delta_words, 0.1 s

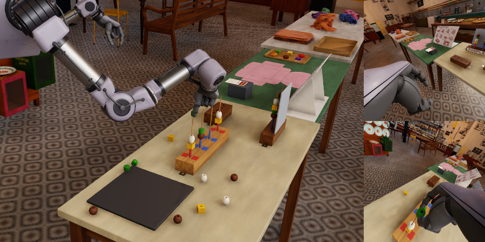R 86 616 1381, -23 97 3, 22 2 98, 7, tips 14 31 124, 22 62 125, 5 45 63, -12 43 55, -28 40 51. L -287 524 1942, 23 93 -30, -70 -6 -71, 18, tips 15 -24 124, 22 -69 126, 5 -44 74, -11 -40 66, -27 -38 59. Base. Camera 857, 2 43 90, 100 -6 0

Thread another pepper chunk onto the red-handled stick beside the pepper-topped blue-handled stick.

R left 2 down 8 tipaway 0 close 7t502507498i499494498m500500500r500500500l500500500 L right 0 open 1t500500500i500500500m500500500r500500500l500500500 B500500500
